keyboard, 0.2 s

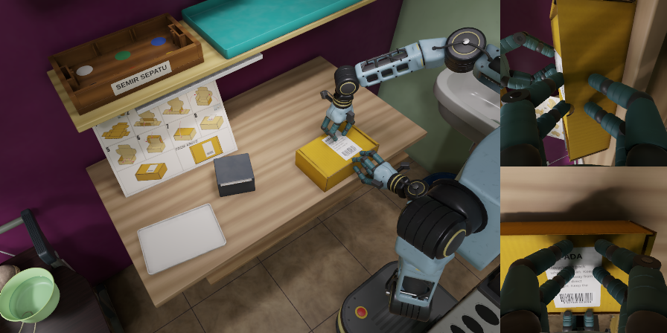R 240 934 887, -1 100 2, 82 0 58, 23, tips 19 -19 131, 19 20 131, -19 19 131, -19 -19 131. L 307 970 776, -55 29 78, 17 96 -24, 24, tips 19 13 129, 19 -27 132, -19 -24 130, -19 8 127. Base. Camera 1786, -4 78 63, 100 5 0

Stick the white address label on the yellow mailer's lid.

R> w1 x1 L> d4 r11 s7 x24
